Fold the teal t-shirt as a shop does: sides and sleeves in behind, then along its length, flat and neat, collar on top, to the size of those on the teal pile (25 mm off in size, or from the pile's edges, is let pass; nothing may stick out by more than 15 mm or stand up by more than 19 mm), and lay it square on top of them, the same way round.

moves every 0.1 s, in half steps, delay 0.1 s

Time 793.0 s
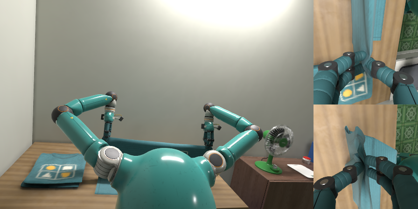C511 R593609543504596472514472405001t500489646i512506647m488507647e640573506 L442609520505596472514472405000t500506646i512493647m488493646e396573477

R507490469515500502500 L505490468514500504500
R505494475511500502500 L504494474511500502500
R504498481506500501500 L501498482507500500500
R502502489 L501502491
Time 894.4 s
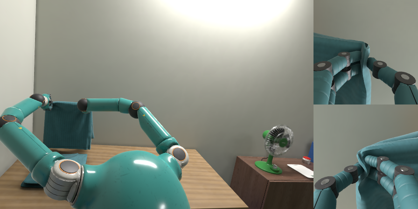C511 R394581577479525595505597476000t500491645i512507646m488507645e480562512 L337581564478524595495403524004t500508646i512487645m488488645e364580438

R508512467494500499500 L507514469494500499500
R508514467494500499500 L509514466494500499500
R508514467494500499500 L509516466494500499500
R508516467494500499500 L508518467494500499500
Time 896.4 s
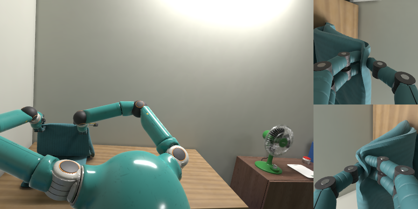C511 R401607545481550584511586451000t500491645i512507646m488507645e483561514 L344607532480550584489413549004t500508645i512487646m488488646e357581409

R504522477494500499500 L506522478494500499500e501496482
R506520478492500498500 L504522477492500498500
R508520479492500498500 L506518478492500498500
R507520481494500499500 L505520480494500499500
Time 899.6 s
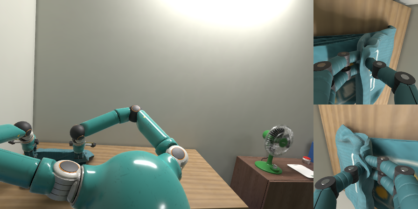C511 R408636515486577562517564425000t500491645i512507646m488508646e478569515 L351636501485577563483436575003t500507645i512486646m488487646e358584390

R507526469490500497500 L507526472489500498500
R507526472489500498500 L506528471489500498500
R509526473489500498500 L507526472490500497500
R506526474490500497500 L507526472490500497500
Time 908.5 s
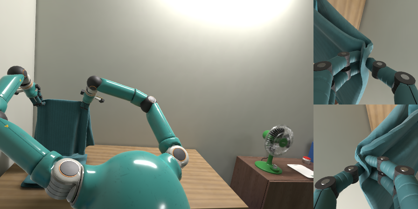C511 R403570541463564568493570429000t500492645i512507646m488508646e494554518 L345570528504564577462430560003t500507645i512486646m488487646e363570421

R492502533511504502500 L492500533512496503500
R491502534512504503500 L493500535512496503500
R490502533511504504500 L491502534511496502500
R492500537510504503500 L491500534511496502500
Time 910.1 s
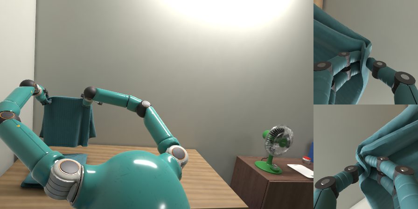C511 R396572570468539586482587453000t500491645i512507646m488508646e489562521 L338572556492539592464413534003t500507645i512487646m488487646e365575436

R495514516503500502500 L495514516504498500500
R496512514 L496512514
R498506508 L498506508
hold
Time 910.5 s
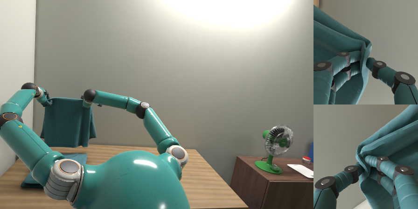C511 R395575573468538587481587455000t500491645i512507646m488508646e488564522 L337574560491537593463412532003t500507645i512487646m488487646e365577439

hold
hold
hold
hold
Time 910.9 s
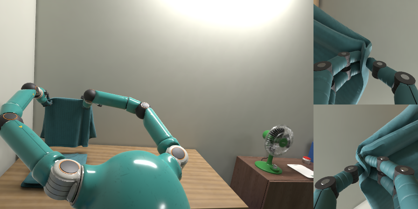C511 R395575573467538587481587455000t500491645i512507646m488508646e488564522 L337574560491537593463412531003t500507645i512487646m488487646e365577439

hold
hold
hold
hold
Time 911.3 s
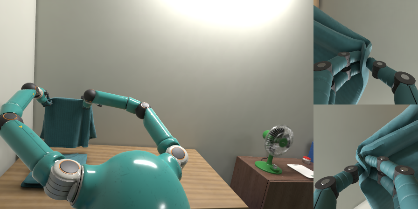C511 R395575573467538587481587455000t500491645i512507646m488508646e488564522 L337574560491537593463412531003t500507645i512487646m488487646e365577439

hold
hold
hold
hold
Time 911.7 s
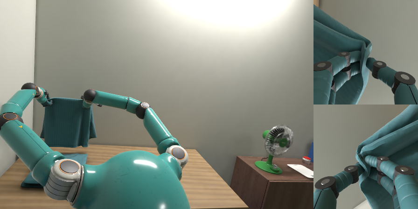C511 R395575573467538587481587455000t500491645i512507646m488508646e488564522 L337574560491537593463412531003t500507645i512487646m488487646e365577439

hold
hold
hold
hold
hold
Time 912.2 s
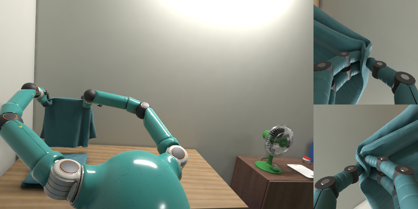C511 R395575573467538587481587455000t500491645i512507646m488508646e488564522 L337574560491537593463412531003t500507645i512487646m488487646e365577439

R503506495e501494498 L503506495
R504512489 L504514489497500501500
R505512484498500499500 L503516483496502500500
R507514483497500498500 L506516482497502498500
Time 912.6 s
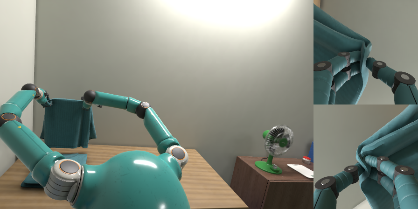C511 R396576572467538587481587455000t500491645i512507646m488508646e489564522 L338576559491538592464413532003t500507645i512487646m488487646e365578437

R506518482496500500500 L504518481
R505518480496500500500 L505518480497502498500
R507518476496498500500 L505518475496502500500
R507518472496498500500 L506518474496502500500
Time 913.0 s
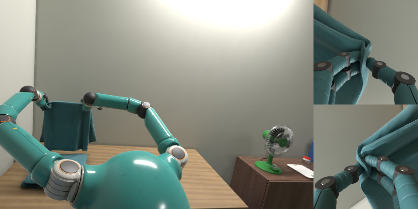C511 R397580568468540586482586453000t500491645i512507646m488508646e490564523 L339580554493540591463414535003t500507645i512487646m488487646e362578432

R507518472497498498500 L507518472495502497500e494494466
R507518472495498497500 L507520469495502497500e493494468
R508520470494500499500 L508520470494502499500
R508522470494500499500 L507522472494502499500
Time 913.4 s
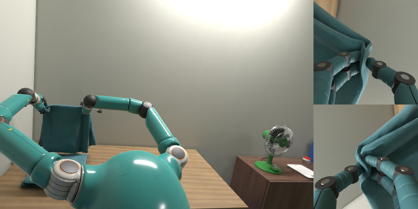C511 R398585561466544583484584449000t500491645i512507646m488508646e492563524 L340585547494544590463416539003t500507645i512487646m488487646e360578424

R507524472494498499500 L506524471494502499500
R507526472494498499500 L506528471494502499500
R507528472494498499500 L507528472495502497500
R506528474494498499500 L506528474495502497500
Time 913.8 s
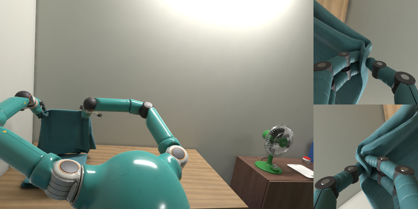C511 R400589555466548581485582445000t500491645i512507646m488508646e493564525 L342590542496547588463417543003t500507645i512487646m488487646e359578419

R506528474494498499500e502500501 L506528474494502499500
R509528473494498499500e502498501 L507530472494502499500
R509528473494498499500 L507530472494502499500
R506530474494498499500 L506528474494502499500
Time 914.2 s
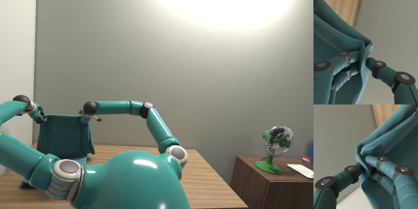C511 R401597548465552578487580441000t500491645i512507646m488508646e493564526 L343597535498552586463420547003t500507645i512487646m488487646e358580412

R506528474494498499500 L506528474494502499500
R506526474494498499500 L506526474494502499500
R507526476494498499500 L504526474495502497500
R507526476495498497500 L505526475495502497500
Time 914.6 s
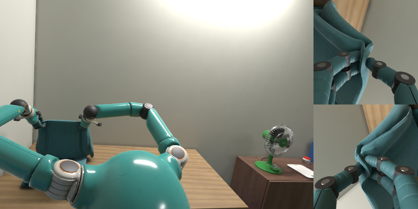C511 R402602543464555575488577438000t500491645i512507646m488508646e493566527 L344602530499555583463422551003t500507645i512487646m488487646e357581408

R506526478495500497500 L506524478494502499500
R506524478494500499500 L506524478494502499500
R506522478496498500500 L505522480494502499500
R505520480496498500500 L504520481497502498500
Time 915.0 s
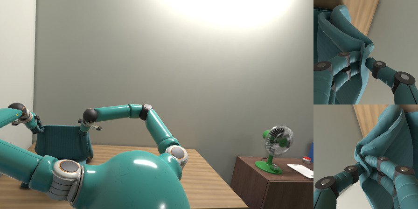C511 R404609538464559572490575434000t500491645i512507646m488508646e492568527 L346609524501559581463425555003t500507645i512486646m488487646e357582403

R504520481496498500500 L504520481497502498500
R505520484497498498500 L503520483497502498500
R504516486497498498500 L504516486496502500500
R503512488496500500500 L504512489
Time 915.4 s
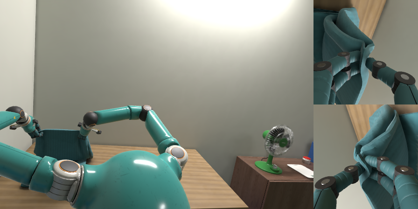C511 R405613534464561570492573432000t500491645i512507646m488508646e492569528 L346613520503561579463427557003t500507645i512486646m488487646e357583400

R501508494 L501508494498500499500
hold
R500500500
hold
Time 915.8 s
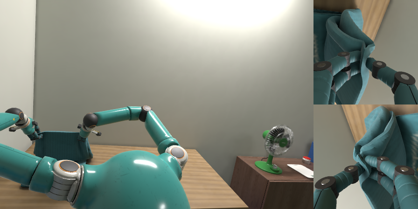C511 R405615533464562569492572431000t500492645i512507646m488508646e491570528 L347615519503562578463428558003t500507645i512486646m488487646e357583400

hold
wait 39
R500492504501498498500 L498490503499500502500
R497482510502498497500 L498480508497500505500
R496474511503500495500 L498474511499500506500
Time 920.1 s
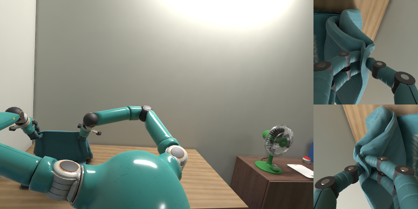C511 R405613534464562569493572431000t500492645i512507646m488508646e492569528 L346613520502563578464428559003t500507645i512486646m488487646e357583401

R496472511504500493500e498482487 L499472513500498507500
R495468513504500493500e499480486 L496468514499498509500
R496464514502500492500 L496464514499500509500
R497462512503500490500 L497462512499500509500
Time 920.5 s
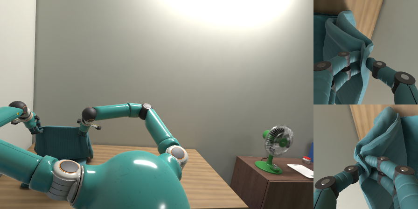C511 R404607536467563571497574433000t500491645i512507646m488508646e491566526 L346607523498563578468426559003t500507645i512486646m488487646e357581404

R497458510505500491500 L498458511498500511500e506480513
R498456508505500491500 L499458509498500511500
R498456508503500490500 L499456509498500511500
R497454510504500489500 L498454508498500511500
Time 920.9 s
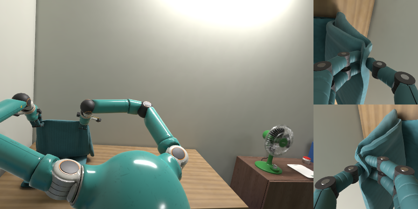C511 R403596538473563573503576435000t500491645i512507646m488508646e490562522 L345596525493563577474424560003t500507645i512486646m488487646e358577408

R498454508504500489500 L498452508500500512500
R498454503505500491500 L500454504498500511500
R499454502505500491500 L501454503498498511500
R499454502504500493500 L501456503499500509500
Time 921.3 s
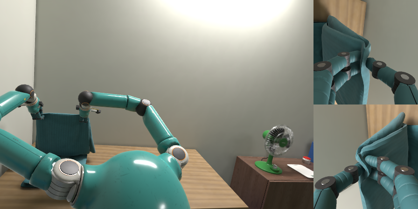C511 R403587539477563574508577437000t500491645i512507646m488508646e488559518 L345587526488563576479423561003t500507645i512486646m488487646e359575411

R499456502504500493500 L500456500500500507500
R497460501503500495500 L500458500500500507500
R498460499505500496500 L500460500500500507500
R500464500505500496500 L502464501
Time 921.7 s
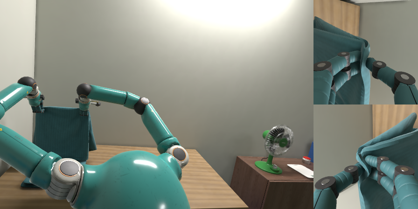C511 R403577540480562576512578439000t500491645i512507646m488508646e486556513 L345577526484562576484422560003t500507645i512486646m488487646e361571414

R500468500502500497500 L500466500500500504500
R500472500502500497500 L500472500500500504500e509484505
R500476500 L500476500
R500486500
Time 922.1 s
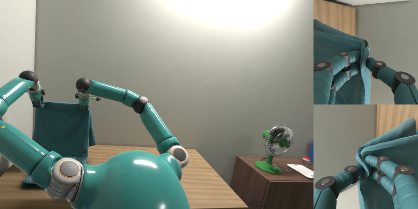C511 R403571540482562577514579440000t500491645i512507646m488508646e485554510 L345571526483562576486422561003t500507645i512486646m488487646e362569415

L500496500
R500500500
hold
hold
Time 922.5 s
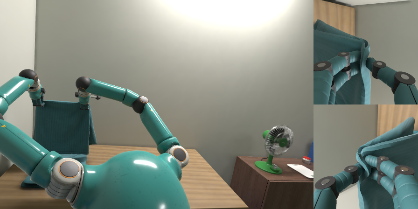C511 R403570540482561577514579440000t500491645i512507646m488508646e485554509 L345570526483562576486422560003t500507645i512486646m488487646e363568416

hold
hold
B500497496
B501492487
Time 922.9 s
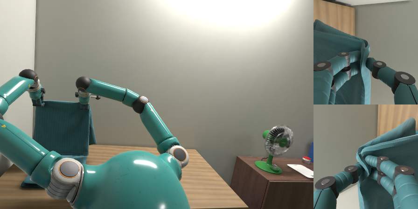C511 R403570540482561577514579440000t500491645i512507646m488508646e485554509 L345570526483562576486422560003t500507645i512486646m488487646e363568416

B501485476
B501478465
B502473457
B502469451
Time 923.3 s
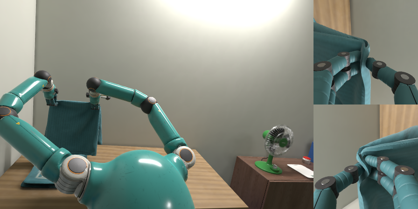C511 R423570554490561578508579439000t500491645i512507646m488508646e502554515 L365570546491562578492422562003t500507645i512486646m488487646e371568434

B502467448
B501467448
B501469451
L499498497502500501500 B501473456
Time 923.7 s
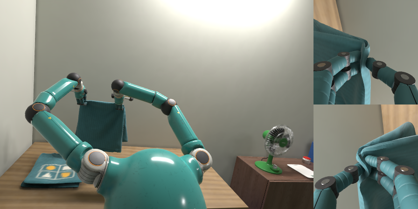C511 R454570570501561579499579439000t500491645i512507646m488508646e523554520 L395570571501562578501422562003t500507645i512486646m488487646e383568456

B502477463
L497500498 B502483472
B501490483
hold
